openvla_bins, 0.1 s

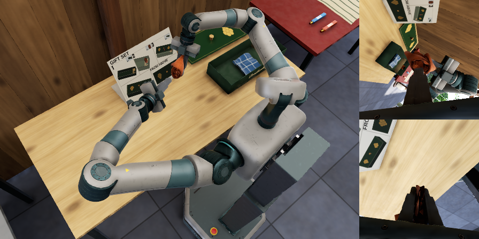R -1 -233 1404, -19 72 66, 89 41 -19, 16. L -52 -174 1282, 41 -56 72, -38 -82 -43, 0. Base. Camera 1435, 4 -49 -87

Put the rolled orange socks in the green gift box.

128 128 128 128 128 128 17 128 128 128 128 128 128 0 132 108 130
